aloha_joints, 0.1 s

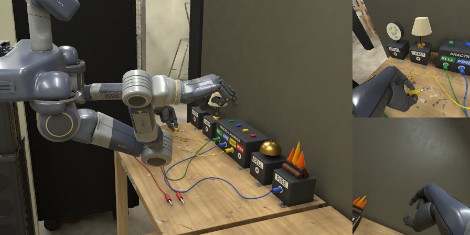R joints -8 68 43 123 5 -106 -39, 502 -320 388, 72 0 -69, 69 0 72, 15, tips 15 26 124, 15 68 125, 6 44 74, -10 40 66, -21 39 60. L joints 84 65 -93 111 35 -63 91, 507 347 84, 36 -34 -87, -65 -76 3, 3, tips 15 -34 124, 16 -59 126, 7 -45 64, -10 -43 57, -22 -41 52. Torso joints 577. Base. Camera 186 -1174 676, 20 92 -33, 98 -21 2
[1.475, 1.132, -1.619, 1.930, 0.605, -1.098, 1.594, 0.03, 0.015, -0.034, 0.124, 0.016, -0.059, 0.126, 0.007, -0.045, 0.064, -0.010, -0.043, 0.057, -0.022, -0.041, 0.052, -0.141, 1.181, 0.753, 2.148, 0.080, -1.852, -0.683, 0.15, 0.015, 0.026, 0.124, 0.015, 0.068, 0.125, 0.006, 0.044, 0.074, -0.010, 0.040, 0.066, -0.021, 0.039, 0.060, 0.577, 0.000, 0.000, 0.000]

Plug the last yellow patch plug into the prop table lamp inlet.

[1.400, 1.100, -1.587, 1.905, 0.495, -1.220, 1.744, 0.00, 0.016, -0.041, 0.122, 0.017, -0.051, 0.124, 0.007, -0.045, 0.064, -0.010, -0.043, 0.057, -0.021, -0.041, 0.052, -0.141, 1.180, 0.754, 2.148, 0.081, -1.852, -0.683, 0.15, 0.015, 0.026, 0.124, 0.015, 0.068, 0.125, 0.006, 0.043, 0.074, -0.010, 0.040, 0.066, -0.021, 0.039, 0.060, 0.577, 0.000, 0.000, 0.000]
